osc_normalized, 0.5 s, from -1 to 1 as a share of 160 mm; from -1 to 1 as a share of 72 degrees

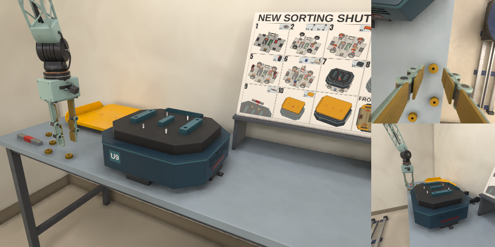R 673 346 92, 0 -2 -100, -100 5 0, 45. Base. Camera 52 -495 510, 84 42 -34, 46 -89 3

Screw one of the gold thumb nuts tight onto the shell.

[-0.015, 0.020, -0.140, 0.000, 0.001, 0.033, 0.49, 0.000, 0.000, 0.000]
